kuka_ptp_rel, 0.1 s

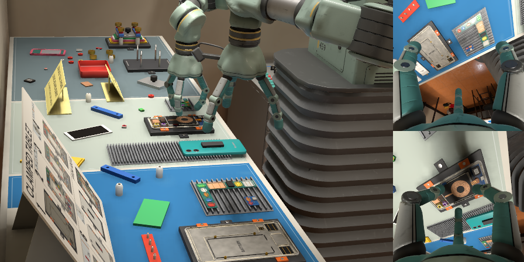R joints 80 48 -89 122 -133 107 98, 411 -210 62, 0 0 -100, -53 85 0, 60, tips 0 -38 147, 33 19 147, -33 19 147. L joints 114 55 -102 120 -110 110 -61, 409 262 221, 0 0 -100, 0 -100 0, 142, tips 0 82 147, 71 -41 147, -71 -41 147. Torso joints 357. Base. Camera 786 1410 696, -23 -89 -39, -97 22 6

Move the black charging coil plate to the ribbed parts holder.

R: PTP_REL {A1 -0.09, A2 0.01, A3 0.01, A4 -0.03, A5 -0.03, A6 -0.08, A7 0.10}
R: GRIP(60.8)
